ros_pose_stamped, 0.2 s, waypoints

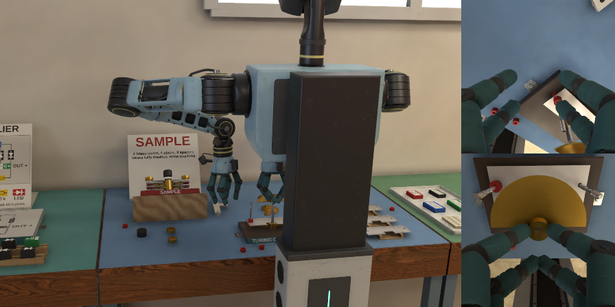R 220 31 123, -9 0 -100, 0 -100 0, 15, tips 19 -15 130, 19 16 131, -19 5 127, -19 -5 127. L 290 168 107, -7 -6 -100, 71 -71 0, 40, tips 18 28 131, 19 -29 131, -19 -28 131, -19 28 131. Base. Camera -1211 458 666, 95 -19 -26, -19 -98 2
right_pose: {position: {x: 0.2198, y: 0.0313, z: 0.1229}, orientation: {x: 0.999, y: 0.002, z: -0.044, w: 0.001}}
right_gripper: {position: 0.0146}
right_thumb: {thumb_x: 0.0186, thumb_y: -0.0147, thumb_z: 0.1304}
right_index: {index_x: 0.0186, index_y: 0.0161, index_z: 0.1305}
right_middle: {middle_x: -0.0186, middle_y: 0.0052, middle_z: 0.1274}
right_ring: {ring_x: -0.0186, ring_y: -0.0049, ring_z: 0.1274}
left_pose: {position: {x: 0.2903, y: 0.1683, z: 0.1071}, orientation: {x: 0.923, y: 0.383, z: -0.043, w: 0.015}}
left_gripper: {position: 0.0403}
left_thumb: {thumb_x: 0.0185, thumb_y: 0.0279, thumb_z: 0.1309}
left_index: {index_x: 0.0186, index_y: -0.0286, index_z: 0.1314}
left_middle: {middle_x: -0.0186, middle_y: -0.0276, middle_z: 0.1311}
left_ring: {ring_x: -0.0186, ring_y: 0.0277, ring_z: 0.1310}
base: {forward: 0.0000, left: 0.0000, turn_left: 0.000}

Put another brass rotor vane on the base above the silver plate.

right_pose: {position: {x: 0.2207, y: 0.0311, z: 0.1136}, orientation: {x: 0.999, y: 0.002, z: -0.044, w: 0.001}}
right_gripper: {position: 0.0002}
right_thumb: {thumb_x: 0.0186, thumb_y: 0.0074, thumb_z: 0.1196}
right_index: {index_x: 0.0186, index_y: -0.0165, index_z: 0.1116}
right_middle: {middle_x: -0.0186, middle_y: -0.0168, middle_z: 0.1128}
right_ring: {ring_x: -0.0186, ring_y: 0.0171, ring_z: 0.1127}
left_pose: {position: {x: 0.2903, y: 0.1681, z: 0.1071}, orientation: {x: 0.923, y: 0.383, z: -0.043, w: 0.015}}
left_thumb: {thumb_x: 0.0184, thumb_y: 0.0288, thumb_z: 0.1307}
left_index: {index_x: 0.0186, index_y: -0.0285, index_z: 0.1314}
left_middle: {middle_x: -0.0186, middle_y: -0.0279, middle_z: 0.1311}
left_ring: {ring_x: -0.0186, ring_y: 0.0280, ring_z: 0.1311}
base: {forward: 0.0002, left: 0.0001, turn_left: 0.000}
